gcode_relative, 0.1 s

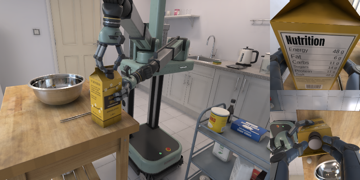R 435 -644 247, -10 -1 -99, 7 -100 0, 33, tips 0 -25 145, 12 25 146, -12 24 147. L 405 -635 129, 19 -95 -23, -98 -20 0, 88, tips 0 54 146, 12 -51 147, -12 -51 147. Camera 985 -902 386, -77 53 -36, 55 83 5

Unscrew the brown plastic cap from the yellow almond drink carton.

T1 G91 G1 X0.0 Y0.0 Z0.0 A0.0 B0.0 C0.0 S27.7
T1 M100 (thumb) 0.0 2.9 1.1
T1 M100 (index) 0.0 -3.8 1.1
T1 M100 (middle) 0.0 -5.1 0.1
T2 G91 G1 X0.0 Y0.0 Z0.0 A0.0 B0.0 C0.0 S73.3
